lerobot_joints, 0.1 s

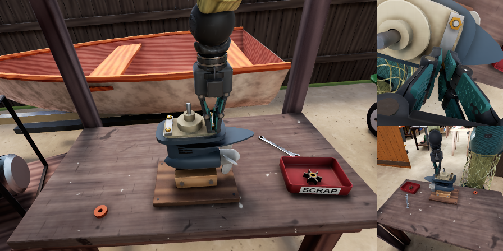R joints 138 23 11 113 -46 -35 19, 681 -281 255, 0 1 -100, 24 -97 0, 7. Torso joints 703. Base. Camera 236 -330 553, 80 20 -56, 20 -98 -7
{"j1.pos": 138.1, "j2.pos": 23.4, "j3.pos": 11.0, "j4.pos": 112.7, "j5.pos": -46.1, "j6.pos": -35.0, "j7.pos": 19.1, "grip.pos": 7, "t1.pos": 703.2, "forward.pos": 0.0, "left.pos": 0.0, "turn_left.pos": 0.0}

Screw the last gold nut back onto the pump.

{"j1.pos": 138.8, "j2.pos": 18.3, "j3.pos": 6.9, "j4.pos": 112.8, "j5.pos": -36.7, "j6.pos": -31.2, "j7.pos": 39.4, "grip.pos": 0, "t1.pos": 703.1, "forward.pos": 0.0, "left.pos": 0.1, "turn_left.pos": 0.0}
